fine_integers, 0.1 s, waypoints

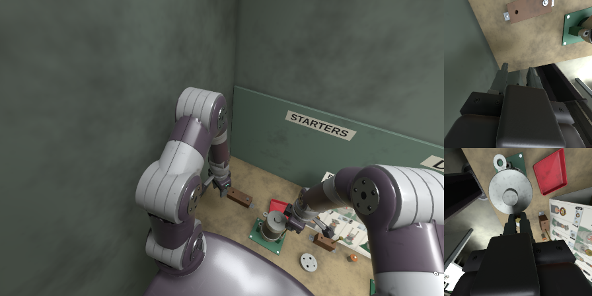R 336 -78 227, 1 0 -100, 99 -11 1, 12. L 337 231 222, -1 0 -100, -43 -90 0, 42. Base. Camera 11 39 933, 57 32 -75, 48 -88 0
33567,-7807,22675,23350,20908,153,1203,33684,23080,22181,30618,-6919,-113,4172,0,0,0

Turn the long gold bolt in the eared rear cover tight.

33592,-7846,22713,30288,8375,206,3,33641,23054,22211,30627,-6927,-20,4172,-66,-8,0
